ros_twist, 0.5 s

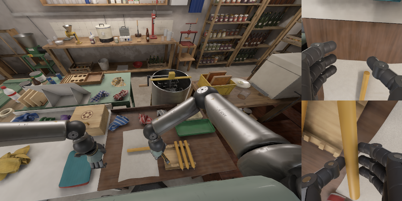R 349 -95 79, 11 -17 -98, -50 84 -21, 18, tips 0 -18 144, 23 18 146, 0 18 146, -23 18 146. L 332 265 133, 0 0 -100, 100 -1 0, 49, tips 0 34 145, 23 -33 147, 0 -33 147, -23 -33 147. Base. Camera 135 -7 816, 68 -8 -73, -11 -99 0

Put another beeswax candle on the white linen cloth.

right_twist: {linear: {x: 0.012, y: 0.091, z: -0.001}, angular: {x: -0.09, y: -0.15, z: 0.61}}
right_gripper: {position: 0.003}
right_thumb: {thumb_x: 0.000, thumb_y: 0.000, thumb_z: 0.000}
right_index: {index_x: 0.000, index_y: 0.000, index_z: 0.000}
right_middle: {middle_x: 0.000, middle_y: 0.000, middle_z: 0.000}
right_ring: {ring_x: 0.000, ring_y: 0.000, ring_z: 0.000}
left_twist: {linear: {x: 0.000, y: 0.001, z: 0.000}, angular: {x: 0.00, y: 0.00, z: 0.00}}
left_gripper: {position: 0.050}
left_thumb: {thumb_x: 0.000, thumb_y: 0.000, thumb_z: 0.000}
left_index: {index_x: 0.000, index_y: 0.000, index_z: 0.000}
left_middle: {middle_x: 0.000, middle_y: 0.000, middle_z: 0.000}
left_ring: {ring_x: 0.000, ring_y: 0.000, ring_z: 0.000}
cmd_vel: {linear: {x: 0.000, y: 0.000}, angular: {z: 0.000}}
